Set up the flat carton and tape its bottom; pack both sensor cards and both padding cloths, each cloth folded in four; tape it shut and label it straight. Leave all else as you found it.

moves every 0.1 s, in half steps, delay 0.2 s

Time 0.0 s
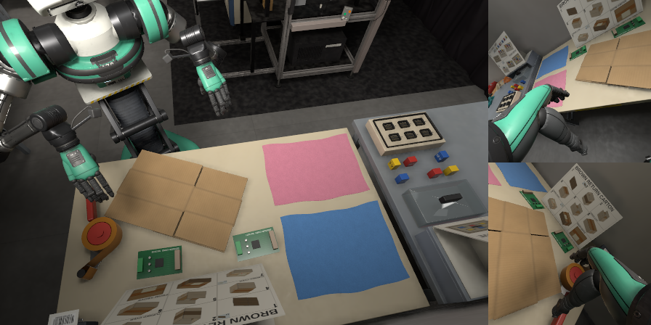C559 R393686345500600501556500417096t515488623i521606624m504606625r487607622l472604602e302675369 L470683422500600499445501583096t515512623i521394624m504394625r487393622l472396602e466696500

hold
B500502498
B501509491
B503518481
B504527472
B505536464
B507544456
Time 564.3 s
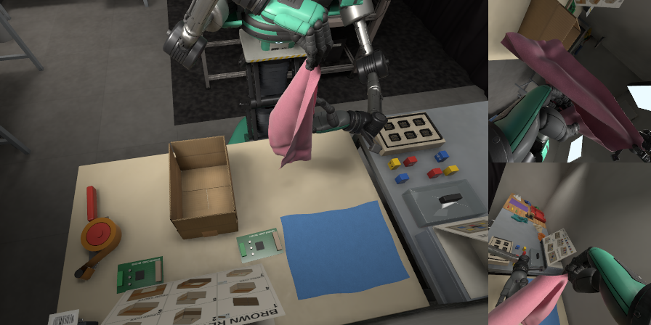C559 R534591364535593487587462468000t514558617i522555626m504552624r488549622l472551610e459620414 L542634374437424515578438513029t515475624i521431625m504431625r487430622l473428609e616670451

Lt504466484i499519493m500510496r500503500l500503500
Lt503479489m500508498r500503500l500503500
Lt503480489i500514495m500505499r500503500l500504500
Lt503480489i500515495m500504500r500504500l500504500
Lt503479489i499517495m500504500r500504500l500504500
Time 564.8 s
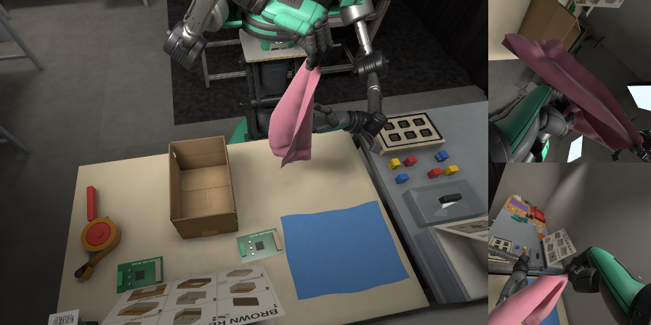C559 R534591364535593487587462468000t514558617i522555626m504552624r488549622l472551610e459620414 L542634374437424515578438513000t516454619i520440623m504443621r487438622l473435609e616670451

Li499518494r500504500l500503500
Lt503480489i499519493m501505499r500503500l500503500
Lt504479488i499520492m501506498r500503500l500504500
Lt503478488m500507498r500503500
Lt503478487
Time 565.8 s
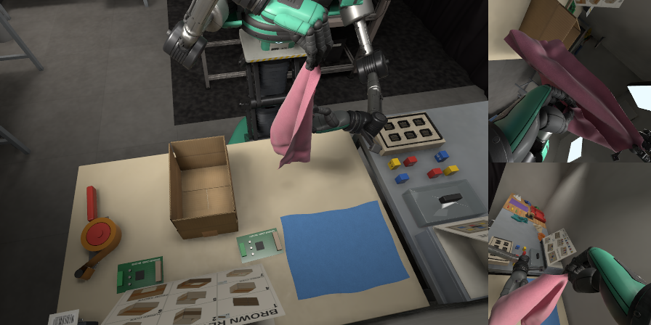C559 R534591364535593487587462468000t514558617i522555626m504552624r488549622l472551610e459620414 L542634374437424515578438513000t517447618i528445624m504446623r487447622l473445609e616670451

Lm501508496l500501500
Lt503480488m501509496r500501500l500502500
Lr500501500
Li490517492m500510496
Lt503479487r500501500
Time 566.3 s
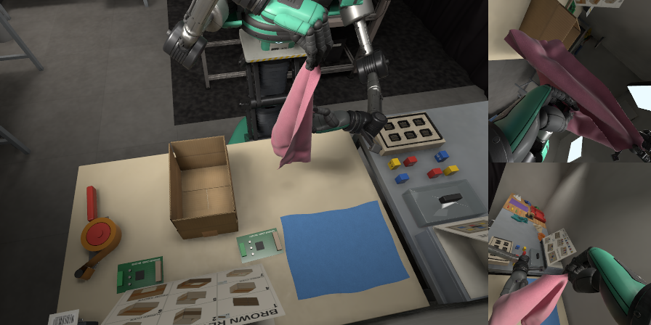C559 R534591364535593487587462468000t514558617i522555626m504552624r488549622l472551610e459620414 L542634374437424515578438513000t517446618i530446625m504445624r487449622l473447609e616670451

hold
Li491519491r500501500l500501500
L500500500497500500500
L503498500494496498500
R500500500500502500500 L507498498490492496500
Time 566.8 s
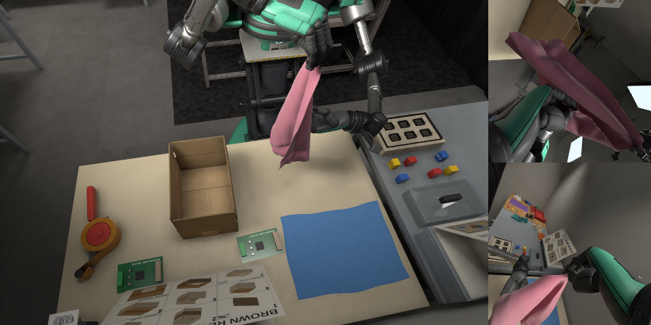C559 R534591364535593487587462468000t514558617i522555626m504552624r488549622l472551610e459620414 L542634374437424515578438513000t515445618i527445625m503445625r487450622l473448609e616670451

R499500502500506500500 L511498496484488494500
R499500502500508500500 L513498498477484493500
R500500503500508500500 L514496496474480490500e521498510
R500502503500508500500 L515496498474480490500
R500502503500508500500 L515496498475482492500m502511495
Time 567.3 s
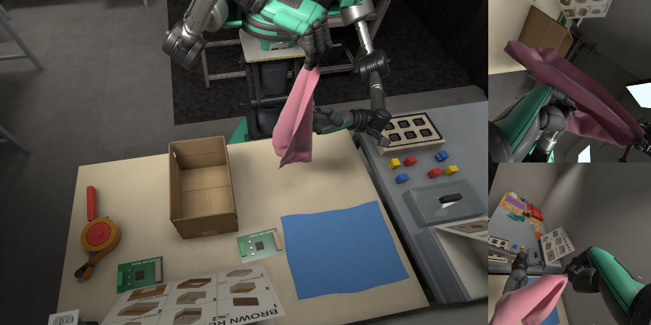C559 R534591364535593485585462464000t514558617i522555626m504552624r488549622l472551610e459620414 L544634373432429519573438530000t515445618i526445625m503445625r487450622l473448609e618670452

R499502502500508500500 L515496498475482492500
R499502502500508500500 L515496498477480490500
R497504500500508500500 L517494499475480492500
R499504502500508500500 L517494499475482492500
R499504502500508500500e489500504 L517494499475482492500i494520490
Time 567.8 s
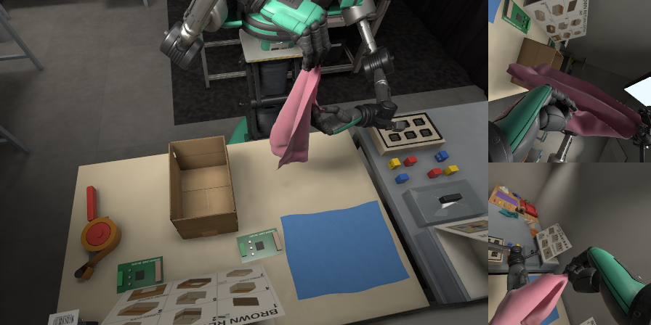C559 R534592364533593483583462458000t514558617i522555626m504552624r488549622l472551610e457621415 L547633372423439521560442555000t515445618i526445625m504445625r487450622l473448609e622670455

R499504502500508500500e489498504 L516494500475480492500
R497504503500508500500 L516494500475480492500i495521490
R497504503500508500500 L517494502477480490500i498523490
R499506502500510500500 L517494502477482490500
R497506500500510500500 L517494502474482490500i497524489
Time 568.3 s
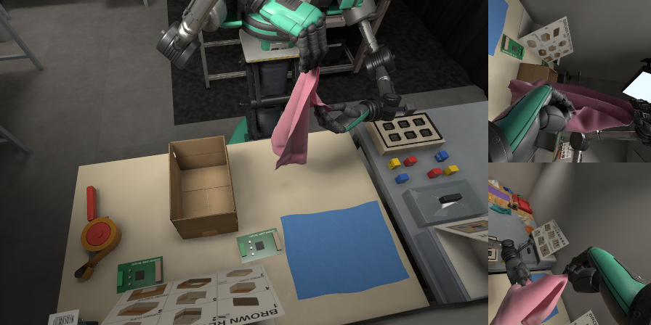C559 R533593365532593480579462452000t514558617i522555626m504552624r488549622l472551610e455622415 L551632372416450519545453576000t514445618i522442626m503444625r487450622l473448609e626672459

R497506500500508500500 L517494502474482490500t505479487r500501500
R497508503501508498500 L517494502475480492500
R497508503500508500500 L519492503475480492500
R497508503500508500500 L517492504475482492500
R497506500500508500500 L517492504475482492500m501512494
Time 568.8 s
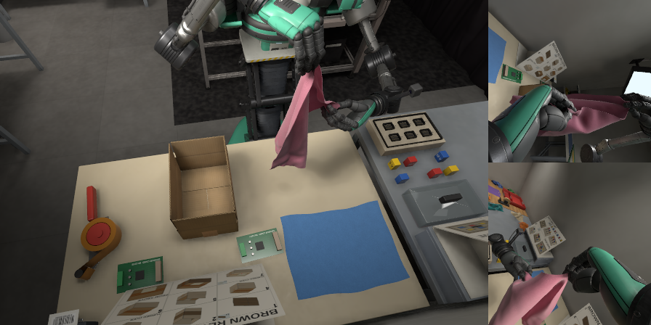C559 R532595365531593478575462446000t514558617i522555626m504552624r488549622l472551610e453623416 L556631372409461514527469591000t514445618i522442626m504444626r487451622l473448609e628674464

R497508500500508500500 L516494503475482492500
R496508502500508500500 L517494504475482492500i498525488e506508518
R497508503500510500500 L517494504475480492500l500501500e506508518
R497508503500510500500 L519494506475482492500
R497510503500512500500 L519492506481484486500
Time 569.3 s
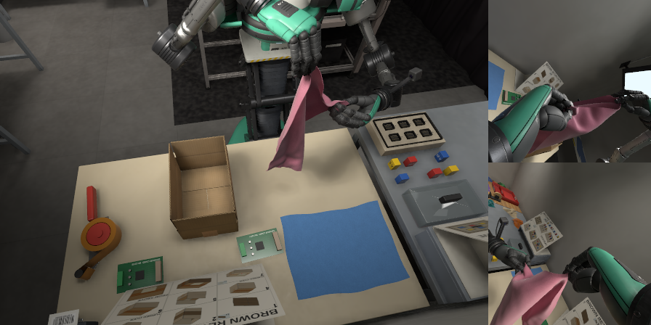C559 R532597365529593476571462441000t514558617i522555626m504552624r488549622l472551610e451624417 L560630372405470506510490599000t514445618i521441627m503445626r487451622l473449609e629676468

R496510502502514501500 L520490504487488478500
R495510503502516501500 L522486506492490472500t506478486
R495510503502518501500 L523484507497490470500
R493514505502518501500 L523482507497490470500
R490516505500518500500 L525482508495490469500
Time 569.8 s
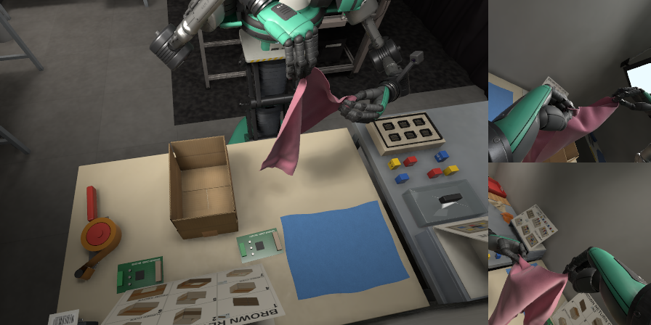C559 R530600366526593473563463432000t514558617i522555626m504552624r488549622l472551610e449625418 L565628373401488497497503600000t514445619i521441627m503445626r487451622l473449609e635673472

R490518505500520500500 L525482508495490469500
R489518504502520501500 L523482507496492468500
R490518505502518501500 L522482508498492469500
R492520506502518501500 L522484508497492470500
R492522506502518501500 L519486509495490469500
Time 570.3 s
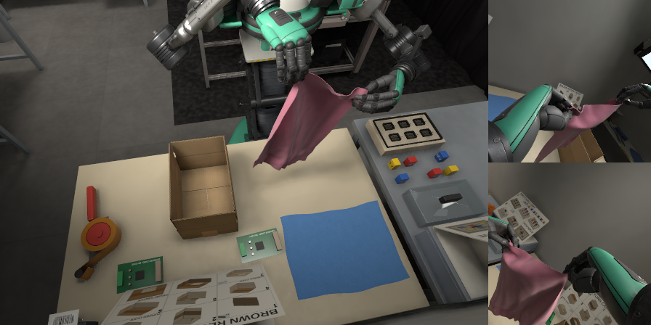C559 R528604366520593470551464422000t514558617i522555626m504552624r488549622l472551610e446626419 L571625375402515488490509599000t514445619i521441627m503445626r487451622l473449609e646661473

R493522505502518501500 L516486509496490468500
R495524506502518501500 L515488507496490468500
R498526506502518501500 L513490506498492469500
R498528506504518501500 L510494506498492469500
R500528506506516502500e500498500 L509496508498492469500
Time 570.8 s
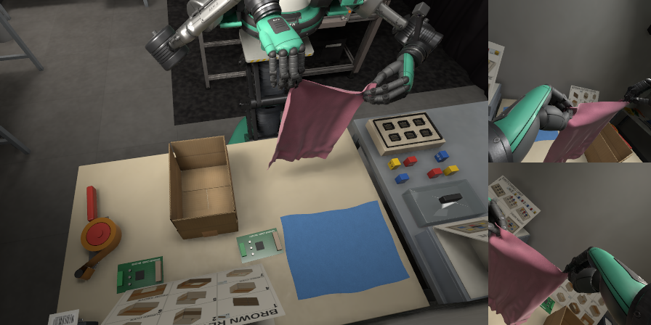C559 R526611368515594468538465415000t514558617i522555626m504552624r488549622l472551610e445627420 L576623376411541479484516597000t515445619i521441627m503445626r487451622l473449609e652651474

R500530506506516502500 L508502509499494467500
R500532506506514502500 L508504509499494467500
R500538506506514502500 L505510510501492469500
R499538504506514502500 L503512508501492469500
R499538504504514501500 L502514507499494470500
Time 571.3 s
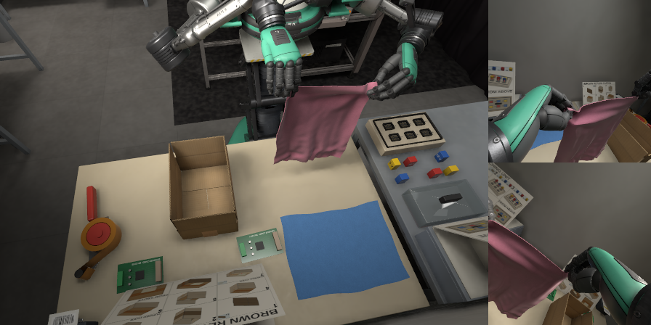C559 R526619369509595471527470408000t514558617i522555626m504552624r488549622l472551610e445628420 L579624378428564473484522596000t515445619i521440627m503445626r487451622l473449609e654645473

R499534504504512501500 L502512507500496473500
R497526503504508501500 L502510507501496480500
R497518503504506501500 L500506506499496486500
R497510500502504501500 L500504503499498492500
R497502500
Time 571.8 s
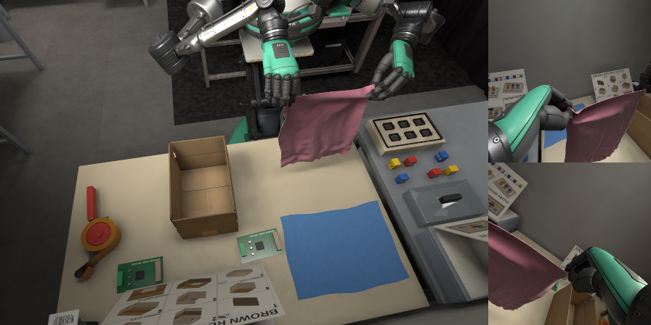C559 R526628371506597474518474405000t514558617i522555626m504552624r488549622l472551610e446631420 L580628380445578469484526595000t515445619i521440627m503445626r487451622l473449609e654642471

hold
hold
hold
hold
hold
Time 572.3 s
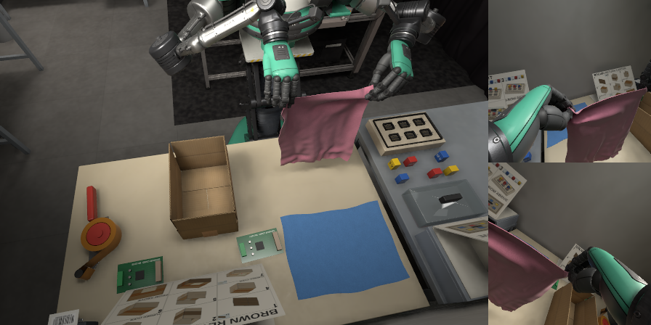C559 R526629371505597475517474405000t514558617i522555626m504552624r488549622l472551610e446631420 L580629380447579469484527595000t515445619i521440627m503445626r487451622l473449609e654641471

hold
hold
hold
hold
hold
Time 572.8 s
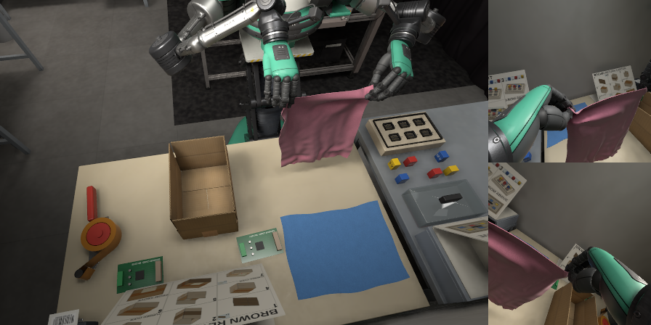C559 R526629371505597475517474405000t514558617i522555626m504552624r488549622l472551610e446631420 L580629380447579469484527595000t515445619i521440627m503445626r487451622l473449609e654641471

R496498507 L501504508500500503500
R496500517502500501500 L498510517500502506500
R495502524 L496516526502502507500e516498533
R495504530503502500500 L495522530502502510500
R495506530504502501500 L495526530502502513500
R496508526504500501500 L496526526502502513500
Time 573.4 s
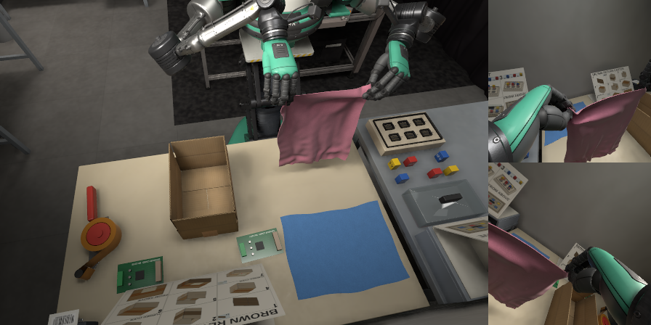C559 R525629374504597475517475405000t514558617i522555626m504552624r488549622l472551610e446631420 L579631383444577470484526595000t515445619i521440627m503445626r487451622l473449609e655642474

R497512519 L497528519504502511500
R497514513504500501500 L497530516504504511500
R498516509 L498530511504504511500
R499518504504500501500 L500532506502502510500
R500526500504500501500 L502534501503500505500
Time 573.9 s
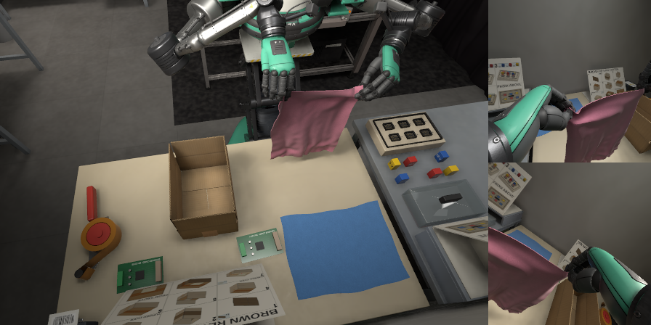C559 R525632380504598478516478404000t514558617i522555626m504552624r488549622l472551610e444633421 L577637389436572472483522596000t515445619i521440627m503445626r487451622l473449609e658642483

R500532497504500501500 L503536497505500504500
R500536494e492508506 L502536494
R499536492504500501500 L501536493504500501500
R501530490 L502530491504500501500
R502526486504500501500 L503524487504500501500
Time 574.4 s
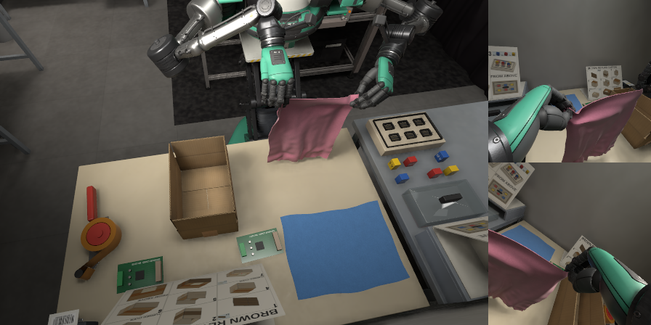C559 R525639380503598481517481403000t514558617i522555626m504552624r488549622l472551610e443635422 L577646389433569475483519597000t515445619i521440627m503445626r487451622l473449609e659644487

R503522479 L506522478503500500500
R504520471503500500500 L505520473503500500500
R505518467503500500500 L506520468503500500500
R505520467 L506520468503500500500
R505520470502500501500 L506522471503500500500
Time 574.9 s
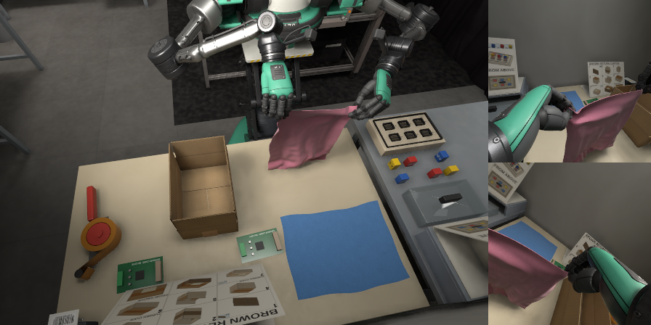C559 R525646375502599485517484403000t514558617i522555626m504552624r488549622l472551610e443638422 L578653384432570477483515597000t515445619i521440627m503445626r487451622l473449609e657648484

R505520473 L507520474
R505520473 L507520474
R502520473 L507522474
R502520473 L507522474
R504520474 L505522476
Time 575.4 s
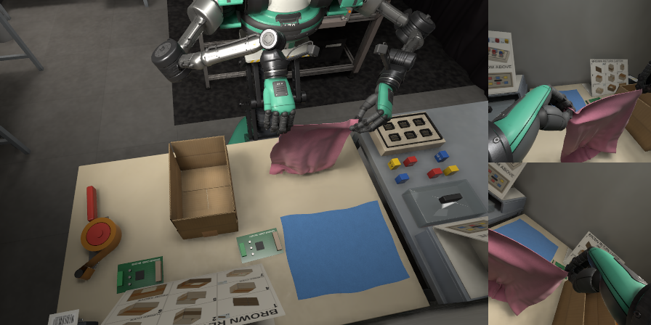C559 R527652368502599486517486402000t514558617i522555626m504552624r488549622l472551610e445640422 L579658377432570479484514598000t515445619i521440627m503445626r487451622l473449609e654651480

R505522473 L507520474
R505522473 L507522474
R502520473 L507522474
R504520474 L505522476
R504522474 L505520476
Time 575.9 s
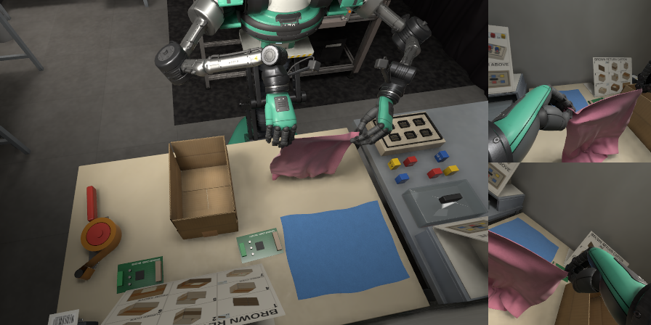C559 R528658361502599486517486402000t514558617i522555626m504552624r488549622l472551610e447642421 L581664370432570479484514598000t515445619i521440627m503445626r487451622l473449609e651655476

R504522474 L507522474
R504522474e507500498 L508522475
R504522474 L507522477
R502520473 L505522476
R504522474 L507524474
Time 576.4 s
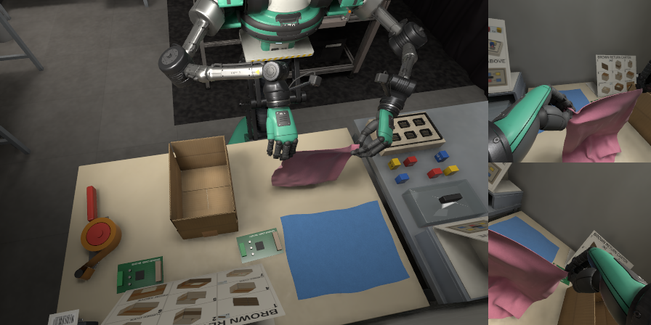C559 R529664354502599486517486402000t514558617i522555626m504552624r488549622l472551610e449644420 L582670363432570479484514598000t515445619i521440627m503445626r487451622l473449609e648657472

R504522474 L507522474
R504522474 L508522475
R502522473 L507522477
R501522474 L507522477
R503522476 L505524476
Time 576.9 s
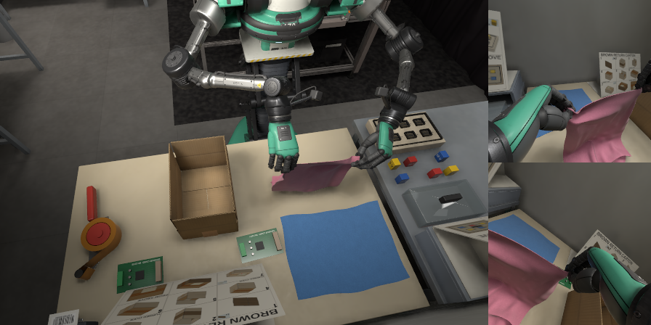C559 R530670347502599486517486402000t514558617i522555626m504552624r488549622l472551610e452645420 L583676356432570479484514598000t515445619i521440627m503445626r487451622l473449609e645659468

R504522474 L507524474
R504522474 L508522475
R503522476 L507522477
R501520477 L506520478
R501516480 L506518481e492498485
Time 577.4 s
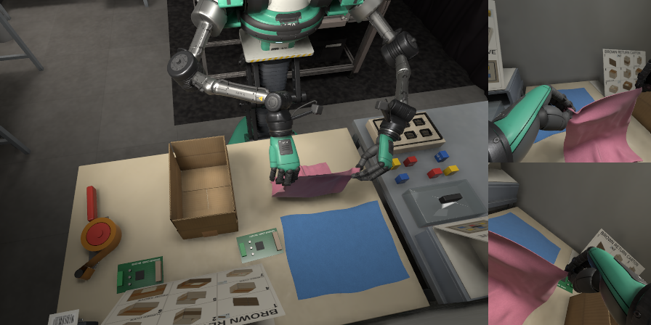C559 R531676341502599486517486402000t514558617i522555626m504552624r488549622l472551610e456647419 L584683350432570479484514598000t515445619i521440627m503445626r487451622l473449609e640661464

R500512484 L506514487
R501508490 L505508491
R500502494 L504504495
hold
R498498499
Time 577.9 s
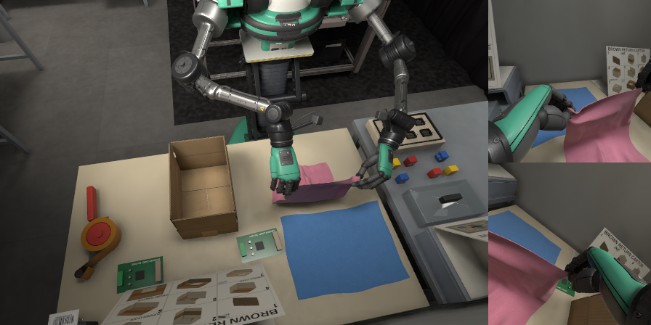C559 R532680336502599486517486402000t514558617i522555626m504552624r488549622l472551610e459648418 L585687345432570479483514598000t515445619i521440627m503445626r487451622l473449609e638662461

hold
hold
L503498500501500498500
hold
hold
hold
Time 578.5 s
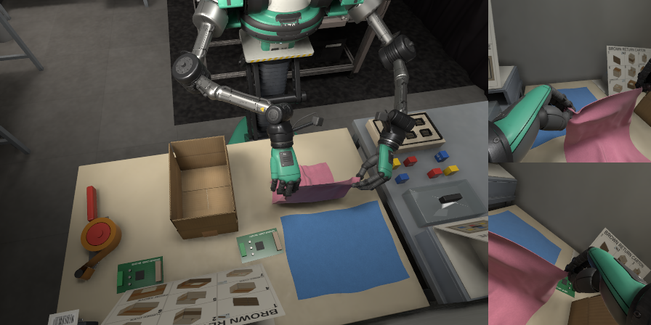C559 R532681336502599486517486402000t514558617i522555626m504552624r488549622l472551610e459648418 L585687345432570479484513598000t515445619i521440627m503445626r487451622l473449609e638661461

R498490506 L502492507
R497480513 L499482513
R494470522 L497472521
R495466527 L498466527
R494462529e483484501 L498464530
R494462529e483482501 L496462529
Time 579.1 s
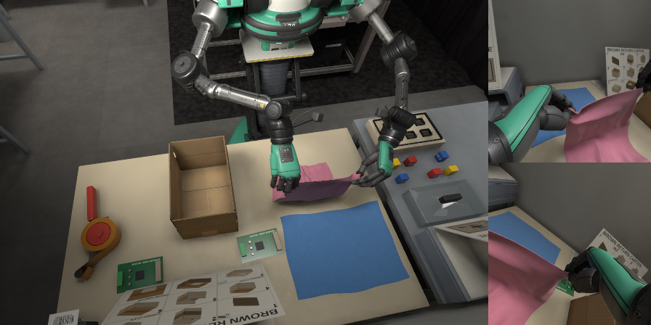C559 R532678338502599486517486403000t514558617i522555626m504552624r488549622l472551610e457648418 L584684347432570479483513598000t515445619i521440627m503445626r487451622l473449609e639661462

R495462530 L495462530
R494464529501502498500 L495464530
R495462530 L495464530499500502500
R495464530 L495464530
R495464530 L495464530500500500500
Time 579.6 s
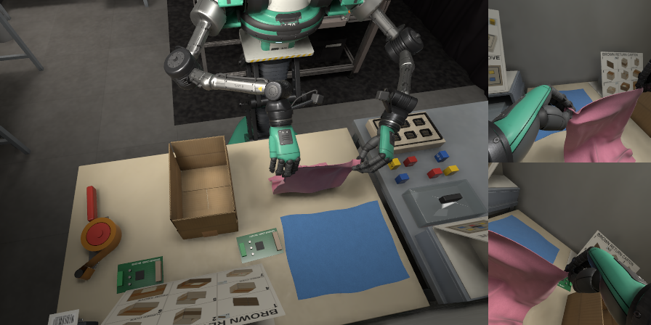C559 R531669346502599486517486402000t514558617i522555626m504552624r488549622l472551610e453645419 L583676355432570479483514598000t515445619i521440627m503445626r487451622l473449609e644658467

R495464530 L495464530
R495466530 L495466530
R495466530 L492466530
R495466530 L495466530
R495466530 L495466530
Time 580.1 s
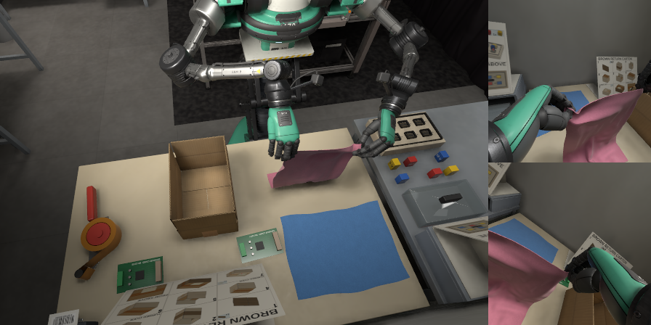C559 R530660354503599486516486402000t514558617i522555626m504552624r488549622l472551610e450642420 L582667363432570478483514598000t515445619i521440627m503445626r487451622l473449609e648655471

R494466532 L495466530498500499500
R494464532500500500500 L494464532
R494464532 L494462532
R495464530499500502500e493480499 L494462532499502502500
R495462530497500500500 L495462530
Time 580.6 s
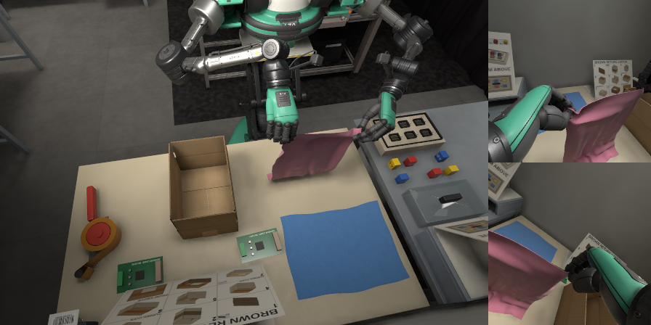C559 R528651362503599486516485402000t514558617i522555626m504552624r488549622l472551610e448640420 L580658371433570477483515597000t515445619i521440627m503445626r487451622l473449609e652652475

R494462532 L495464530497500500500
R494466532 L494464532
R494468532500500500500 L494468532
R494472534 L492470533
R494474534498500499500 L494474534498502499500
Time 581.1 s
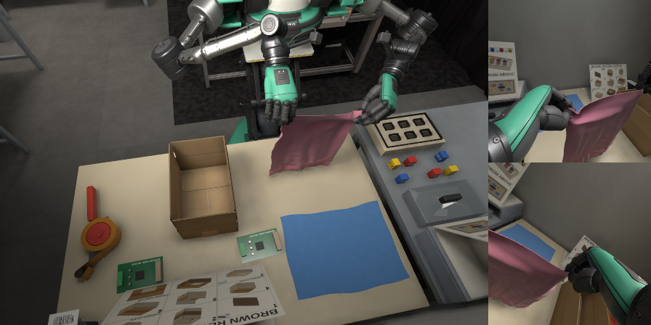C559 R527642369503599484516484403000t514558617i522555626m504552624r488549622l472551610e446636420 L579649379433570476483517597000t515445619i521440627m503445626r487451622l473449609e655649479

R494478537 L495478536
R493484539 L494484537e515478526
R493486539 L491486540499500502500
R494490540 L491488540
R493490539e488480505 L493492539
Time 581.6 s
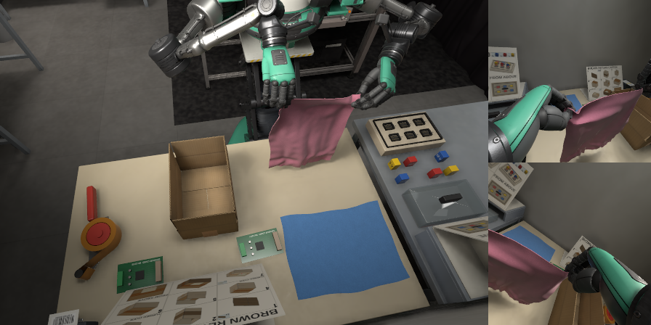C559 R525636379504598483516483403000t514558617i522555626m504552624r488549622l472551610e445634421 L577643388433570476483517597000t515445619i521440627m503445626r487451622l473449609e658644484

R494492534e481470507 L494494534
R495496527e482470508 L495494527
R497498519e490484505 L496498520
R499498510500500500500e495490503
hold
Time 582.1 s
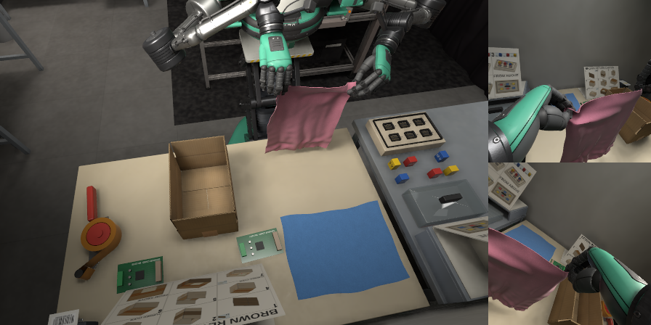C559 R524634388503598483516483403000t514558617i522555626m504552624r488549622l472551610e441629422 L576641397432569475483518597000t515445619i521440627m503445626r487451622l473449609e661639491

L500498500
hold
hold
hold
hold
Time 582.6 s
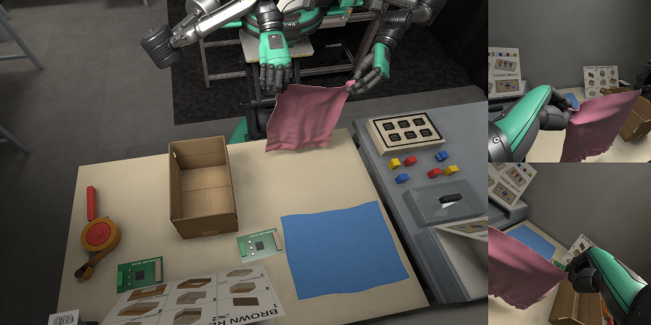C559 R524634389503598483516483403000t514558617i522555626m504552624r488549622l472551610e441628423 L575641398432570476483518597000t515445619i521440627m503445626r487451622l473449609e661638492

hold
hold
L500500500
hold
hold
